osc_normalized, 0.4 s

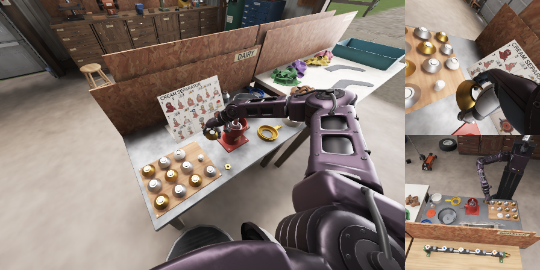R 520 -206 165, -6 -6 -100, 68 73 -9, 57, tips 13 4 105, 20 77 105, 6 71 105, -8 34 48, -18 34 43. Base. Head -18 50. Camera 125 -26 683, 61 -20 -77, -31 -95 0

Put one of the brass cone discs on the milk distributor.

[0.178, -0.488, 0.297, -0.005, 0.002, -0.230, -0.04, 0.000, 0.000, 0.000, 0.000, 0.000, 0.000, 0.000, 0.000, 0.000, 0.000, 0.000, 0.000, 0.000, 0.000, 0.000, 0.000, 0.000, 0.000, 0.000, 0.000]
